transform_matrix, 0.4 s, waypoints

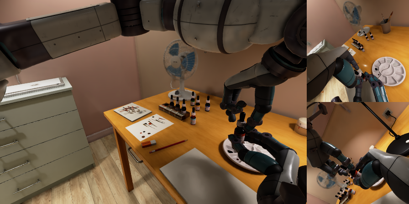R 675 -122 142, 35 94 -1, 94 -35 1, 19, tips 21 38 153, 33 77 155, 10 77 154. L 678 -110 192, -1 -1 -100, -25 -97 1, 16, tips 22 -33 154, 23 -84 155, 8 -54 93. Base. Camera 306 -256 410, 50 77 -40, 82 -57 -7
right matrix: -0.008 0.937 0.348 0.675 0.015 -0.348 0.937 -0.122 1.000 0.012 -0.011 0.142; gripper: 0.019; thumb: 0.021 0.038 0.153; index: 0.033 0.077 0.155; middle: 0.010 0.077 0.154
left matrix: 0.967 -0.254 -0.010 0.678 -0.254 -0.967 -0.010 -0.110 -0.008 0.012 -1.000 0.192; gripper: 0.016; thumb: 0.022 -0.033 0.154; index: 0.023 -0.084 0.155; middle: 0.008 -0.054 0.093
base: 0.000 0.000 0.000

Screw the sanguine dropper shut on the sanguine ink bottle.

right gripper: 0.004; thumb: 0.025 0.072 0.140; index: 0.031 0.060 0.149; middle: 0.008 0.061 0.147
left matrix: 0.956 -0.294 -0.012 0.676 -0.294 -0.956 -0.008 -0.112 -0.009 0.011 -1.000 0.195; gripper: 0.006; thumb: 0.021 -0.040 0.154; index: 0.023 -0.078 0.155
